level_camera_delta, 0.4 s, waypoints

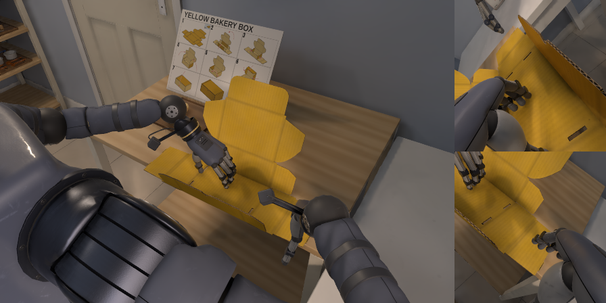R 111 662 460, -25 97 -1, 33 10 94, 96, tips 15 -22 118, 21 110 122, 4 110 124, -13 111 119, -28 101 104. L -73 704 696, 9 99 10, -80 1 60, 79, tips 13 0 124, 21 -97 125, 4 -92 125, -12 -89 121, -28 -91 109. Base. Camera 1500, -3 66 75, 100 5 0

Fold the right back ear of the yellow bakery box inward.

R531502553507511505491t500512506i500481503m500479501r500480503l501484505 L498514501500500502485t502498501i500505501m500500500r500500500l500500500 B500500500
